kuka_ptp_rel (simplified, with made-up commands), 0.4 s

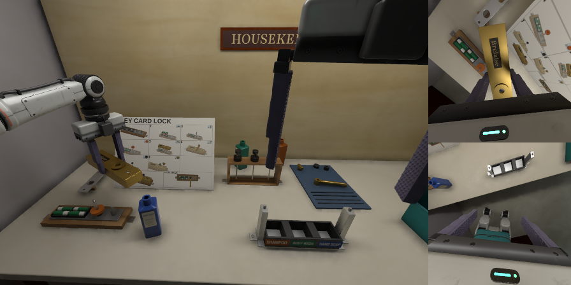R joints 144 9 -105 78 -37 98 -115, 374 -11 392, 0 0 -100, 0 -100 0, 128. L joints 116 68 -112 64 98 -96 76, 468 570 174, 0 0 -100, 99 -15 0, 58. Torso joints 361. Base. Camera 153 40 520, 80 38 -45, 43 -90 0

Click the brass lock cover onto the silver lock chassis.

R: PTP_REL {A1 0.01, A2 0.04, A3 0.00, A4 0.05, A5 0.00, A6 -0.02, A7 0.00}
L: PTP_REL {A1 -2.71, A2 3.83, A3 -1.57, A4 -5.40, A5 -0.80, A6 3.94, A7 13.49}
L: GRIP(48.5)
